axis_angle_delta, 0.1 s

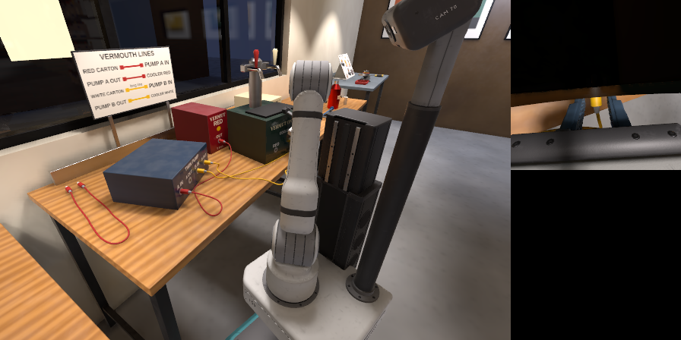R -393 -400 57, -29 -41 -86, -93 -10 36, 30. Base. Camera 443 285 507, -57 -66 -49, -76 65 0

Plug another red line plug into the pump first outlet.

position: 0.2 0.3 0.6
